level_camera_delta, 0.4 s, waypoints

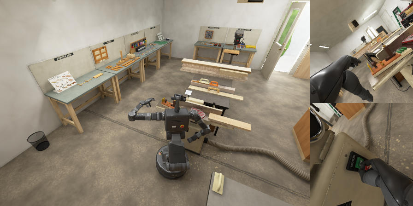R 603 1758 1506, 3 28 96, 86 48 -17, 0, tips 33 78 95, 28 106 124, 5 40 64, -10 38 59, -22 37 54. L -48 1280 1730, 43 78 45, -54 62 -57, 96, tips 15 12 123, 21 -106 124, 4 -106 125, -12 -107 122, -28 -102 103. Base. Camera 2289, -1 59 80, 100 1 0

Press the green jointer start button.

R505500510t500500501i500504498m500500500r500500500l500500500 L500500500501500501500t500500500i500499500m500500500r500499500l499498499 B500500500
